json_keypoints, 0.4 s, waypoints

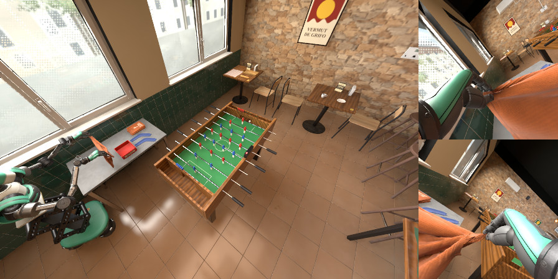R 710 -148 325, 62 1 -78, 78 1 62, 0, tips 8 46 124, 19 54 126, 2 53 128, -12 47 122, -27 49 109. L 701 283 322, 61 2 -79, -79 -4 -61, 1, tips 15 -41 124, 21 -56 127, 6 -58 126, -13 -48 122, -28 -49 110. Base. Camera 796 -1573 1436, 48 46 -74, 64 -76 -6
{"right": {"points": [635.3, -148.2, 419.4, 702.0, -147.6, 319.2, 717.7, -147.5, 331.6], "thumb": [7.5, 45.8, 123.7], "index": [19.0, 53.6, 126.4], "middle": [2.0, 52.8, 127.6], "ring": [-12.3, 47.3, 122.0], "little": [-27.1, 48.8, 109.1]}, "left": {"points": [627.7, 280.1, 416.7, 693.0, 282.4, 315.5, 709.4, 283.1, 328.2], "thumb": [15.0, -41.4, 124.2], "index": [21.4, -56.2, 126.9], "middle": [5.7, -58.0, 126.1], "ring": [-12.7, -47.8, 122.1], "little": [-28.0, -49.1, 109.6]}, "base": [0.0, 0.0, 0.000]}

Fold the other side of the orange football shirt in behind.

{"right": {"points": [592.5, -135.8, 383.1, 655.2, -135.0, 280.3, 671.4, -134.9, 292.1], "thumb": [19.7, 81.7, 105.1], "index": [18.0, 27.6, 114.3], "middle": [4.7, 37.2, 119.0], "ring": [-12.3, 47.2, 122.0], "little": [-27.0, 48.8, 109.1]}, "left": {"points": [584.2, 292.5, 379.9, 646.3, 295.2, 276.8, 662.5, 295.8, 288.5], "thumb": [21.3, -81.6, 100.5], "index": [18.9, -28.6, 113.6], "middle": [5.0, -44.2, 119.2]}, "base": [0.1, 0.1, 0.000]}
